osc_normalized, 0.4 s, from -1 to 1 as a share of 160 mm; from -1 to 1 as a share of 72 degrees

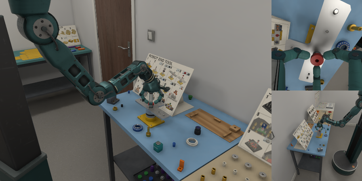R 544 -181 951, 1 0 -100, -82 57 -1, 36, tips 0 -26 137, 23 13 136, -23 13 137. Base. Camera -353 -639 1529, 76 47 -44, 52 -85 -2

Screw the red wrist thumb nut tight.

[0.000, 0.000, 0.000, 0.000, 0.000, 0.000, 0.65, 0.000, 0.032, -0.001, -0.027, -0.010, 0.001, 0.027, -0.016, 0.000, 0.000, 0.000, 0.000]
